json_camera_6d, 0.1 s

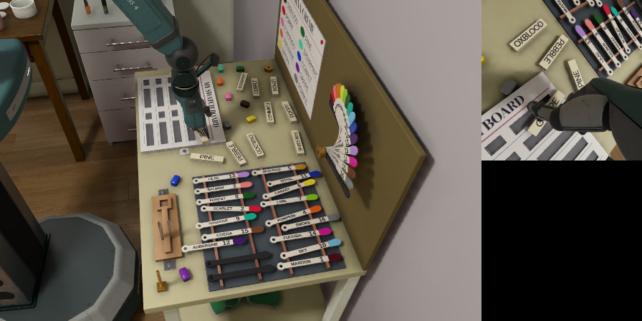R -130 -108 1129, -22 11 97, 26 96 -5, 0, tips 63 42 115, 22 63 126, 5 40 64. Base. Camera 1633, 2 -67 -75
{"arm": {"position": [-0.130, -0.108, 1.129], "rotation": [0.940, -0.244, 0.236, 0.263, 0.964, -0.048], "gripper": 0.000, "thumb": [0.063, 0.042, 0.115], "index": [0.022, 0.063, 0.126], "middle": [0.005, 0.040, 0.064]}, "base": [0.000, 0.000, 0.000]}

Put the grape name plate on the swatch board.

{"arm": {"position": [-0.135, -0.104, 1.128], "rotation": [0.955, -0.211, 0.209, 0.227, 0.972, -0.056], "gripper": 0.000, "thumb": [0.062, 0.043, 0.114], "index": [0.021, 0.063, 0.126], "middle": [0.005, 0.040, 0.064]}, "base": [0.000, 0.000, 0.000]}
